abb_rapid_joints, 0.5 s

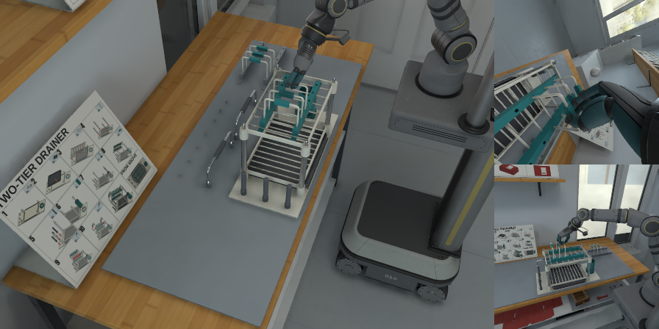R joints -33 23 15 73 10 45 -58, 434 417 306, 36 0 -93, -2 100 -1, 8, tips 12 29 104, 20 49 105, 5 49 105. Torso joints 577. Base. Camera 159 1435 1141, 25 -63 -74, -93 -36 0
MoveAbsJ [-33.1,23.5,15.4,73.1,10.0,45.1,-57.8], vmax, fine, tool0;
g_MoveTo 7.6;
Set_thumb [12.3,28.7,104.4];
Set_index [19.6,49.0,105.3];
Set_middle [4.8,48.7,105.4];
Set_torso [577.0];
Set_base [0.0,0.0,0.0];

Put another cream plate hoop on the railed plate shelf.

MoveAbsJ [-32.4,23.0,15.7,75.5,10.6,43.3,-58.7], vmax, fine, tool0;
g_MoveTo 12.5;
Set_thumb [12.4,25.5,104.6];
Set_index [20.0,51.9,105.2];
Set_middle [4.9,51.5,105.3];
Set_base [0.0,-0.2,0.0];
